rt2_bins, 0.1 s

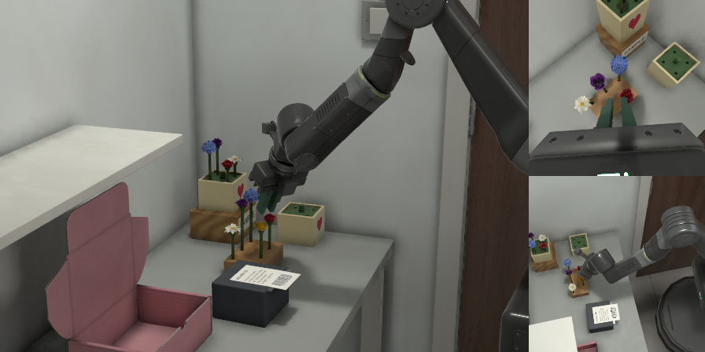R 707 -93 142, 44 -25 -87, -51 -86 -1, 14. Camera -75 1463 757, 43 -85 -30, -89 -45 -1

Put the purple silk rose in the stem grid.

0 135 132 125 128 127 129 223
